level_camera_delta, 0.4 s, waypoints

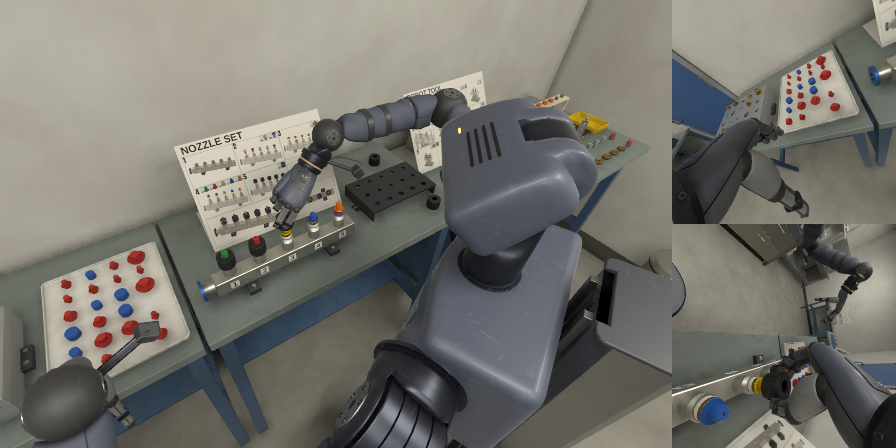R -118 592 626, -45 88 13, -28 0 -96, 34, tips 15 22 124, 24 71 126, 6 70 125, -10 43 56, -22 42 51. L -360 593 208, 0 100 0, 83 0 -56, 96, tips 15 12 123, 21 -106 124, 4 -106 125, -13 -107 122, -28 -104 102. Base. Camera 761, 1 70 71, 100 -1 0

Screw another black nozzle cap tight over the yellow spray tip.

R500530500500500500486t502521495i499490498m500490497r499500500l500500500 L500500500 B500500499
